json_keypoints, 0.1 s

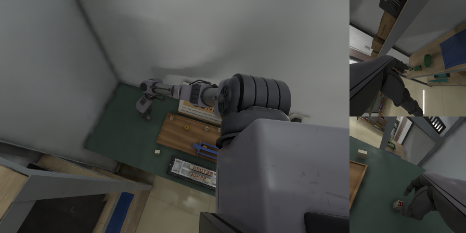R 396 -456 840, 2 4 -100, 67 75 4, 16, tips 14 25 124, 22 68 126, 5 44 74, -11 40 66, -27 38 59. L 276 281 933, -1 34 -94, -92 -37 -12, 96, tips 15 12 123, 26 -105 124, 5 -106 125, -16 -106 122, -40 -102 103. Base. Head -83 66. Camera 167 -59 1751, 5 -40 -91, -99 -12 0
{"right": {"points": [394.3, -461.0, 959.9, 384.4, -469.3, 839.3, 408.2, -442.7, 840.8], "thumb": [14.4, 25.3, 124.3], "index": [22.4, 68.4, 125.6], "middle": [5.0, 43.6, 74.2], "ring": [-11.3, 40.1, 65.8], "little": [-27.1, 37.7, 59.1]}, "left": {"points": [277.2, 240.0, 1045.4, 222.8, 259.2, 925.3, 329.7, 301.9, 939.7], "thumb": [15.1, 12.0, 123.1], "index": [25.9, -105.4, 124.4], "middle": [5.0, -106.2, 125.3], "ring": [-16.1, -106.2, 121.7], "little": [-39.7, -102.0, 103.2]}, "base": [0.0, 0.0, 0.000], "head": [-1.449, 1.151]}

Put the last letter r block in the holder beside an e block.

{"right": {"points": [394.2, -461.0, 957.5, 384.3, -469.4, 836.8, 408.2, -442.8, 838.3], "thumb": [14.5, 25.2, 124.3], "index": [22.1, 68.6, 125.1], "middle": [5.0, 43.7, 73.5], "ring": [-11.4, 40.1, 65.9], "little": [-27.6, 37.5, 58.7]}, "left": {"points": [277.3, 240.0, 1045.5, 222.9, 259.2, 925.4, 329.8, 302.0, 939.8], "thumb": [15.0, 12.0, 123.1], "ring": [-16.1, -106.4, 121.7]}, "base": [-0.2, 0.0, 0.000]}
